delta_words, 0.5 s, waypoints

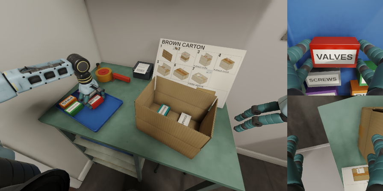R 312 274 133, 0 100 0, -85 0 52, 112, tips 18 -66 131, 19 66 131, -19 66 131, -19 -66 131. L -265 472 425, 0 100 0, -55 0 -83, 69, tips 19 42 131, 19 -44 131, -19 -44 131, -19 42 131. Base. Head 18 46. Camera 513, 0 72 70, 100 0 0

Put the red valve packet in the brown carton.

R near 1t500500500i500500500m500500500r500500500 L right 55 up 115 near 26 ccw 23 close 15t500488499i500519499m500520499r500482499 B500500500
